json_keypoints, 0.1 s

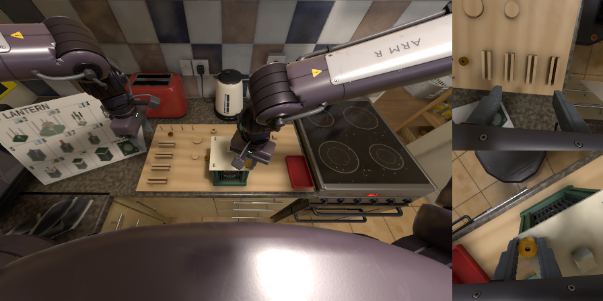R 353 -68 193, 0 0 -100, 42 91 0, 24. L 433 273 223, 0 0 -100, -100 0 0, 66. Base. Head 0 57. Camera 125 2 628, 54 0 -84, 0 -100 0
{"right": {"points": [353.5, -68.8, 312.8, 344.0, -88.3, 192.8, 362.5, -48.6, 192.9]}, "left": {"points": [432.4, 272.7, 343.2, 389.8, 272.9, 223.0, 475.8, 272.8, 223.4]}, "base": [0.0, 0.0, 0.000], "head": [0.001, 0.999]}

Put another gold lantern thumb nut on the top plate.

{"right": {"points": [352.7, -68.7, 312.3, 340.6, -83.1, 192.3, 364.4, -53.7, 192.3]}, "left": {"points": [432.3, 272.5, 343.2, 389.8, 272.8, 223.1, 475.7, 272.7, 223.4]}, "base": [-0.1, 0.0, 0.000], "head": [0.004, 0.998]}
